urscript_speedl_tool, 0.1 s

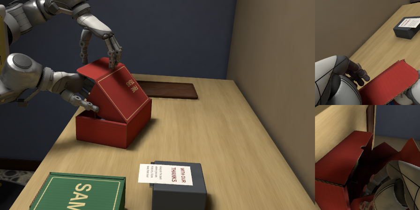R -156 362 931, 82 50 -27, 35 -6 94, 1, tips 18 44 132, 24 60 134, 7 61 134, -11 60 131. L -171 257 1046, 0 100 1, -96 0 29, 79, tips 11 -4 134, 25 -100 136, 6 -98 136, -11 -98 131. Base. Camera 473, 2 35 94, 100 -6 0

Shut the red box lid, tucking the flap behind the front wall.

speedl(in_tool([0.000, 0.000, 0.000, 0.00, 0.00, 0.00]), a=5) # right
rq_move(255) # right
set_thumb([0.000, 0.000, 0.000]) # right
set_index([-0.001, 0.014, 0.002]) # right
set_middle([0.000, 0.010, 0.002]) # right
set_ring([0.000, 0.012, 0.002]) # right
speedl(in_tool([-0.002, -0.005, 0.038, -0.07, 0.04, 0.06]), a=5) # left
rq_move(60) # left
set_thumb([0.000, 0.000, 0.000]) # left
set_index([0.000, 0.000, 0.000]) # left
set_middle([0.000, 0.000, 0.000]) # left
set_ring([0.000, 0.000, 0.000]) # left
set_base([0.000, 0.000, 0.00])
